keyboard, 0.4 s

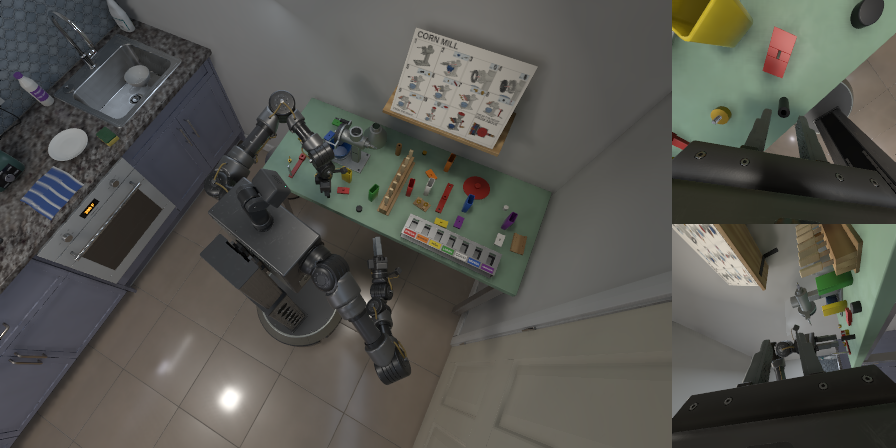R 106 1350 483, -7 -25 97, -14 96 24, 34. L -106 1418 758, 0 100 0, 2 0 -100, 35. Base. Camera 1489, -4 92 38, 100 5 0

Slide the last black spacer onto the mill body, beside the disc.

L> d3 f33 w2
